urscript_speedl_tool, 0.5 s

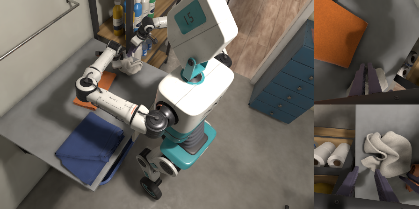R -50 965 1018, -34 94 11, -50 -8 -86, 45. L -138 987 915, -5 92 39, -29 -39 88, 8. Base. Camera 1201, 10 83 55, 99 -12 0

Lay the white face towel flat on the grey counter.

speedl(in_tool([0.003, -0.002, 0.025, 0.00, 0.00, 0.00]), a=5) # right
rq_move(165) # right
speedl(in_tool([0.000, 0.000, 0.000, 0.00, 0.00, 0.00]), a=5) # left
rq_move(245) # left
set_base([0.000, 0.000, 0.000])
